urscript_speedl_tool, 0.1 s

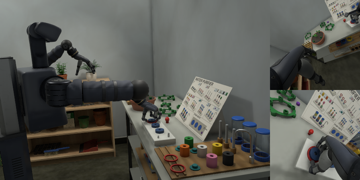R 78 465 1343, 1 100 3, 100 -1 5, 34, tips 15 14 112, 15 80 112, 6 45 64, -10 43 57, -22 41 51. L -354 189 1619, 0 100 0, -93 0 -38, 96, tips 15 12 123, 21 -106 124, 4 -106 125, -13 -107 122, -28 -104 102. Base. Camera 502, -1 20 98, 100 5 0

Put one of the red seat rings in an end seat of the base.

speedl(in_tool([-0.001, 0.000, -0.010, 0.00, -0.01, 0.08]), a=5) # right
rq_move(149) # right
set_thumb([0.000, -0.027, 0.028]) # right
set_index([0.000, 0.018, 0.021]) # right
set_middle([0.000, 0.000, 0.000]) # right
set_ring([0.000, 0.000, 0.000]) # right
set_little([0.000, 0.000, 0.000]) # right
speedl(in_tool([0.000, 0.000, 0.000, 0.00, 0.00, 0.00]), a=5) # left
rq_move(0) # left
set_thumb([0.000, 0.000, 0.000]) # left
set_index([0.000, 0.000, 0.000]) # left
set_middle([0.000, 0.000, 0.000]) # left
set_ring([0.000, 0.000, 0.000]) # left
set_little([0.000, 0.000, 0.000]) # left
set_base([0.000, 0.000, 0.00])
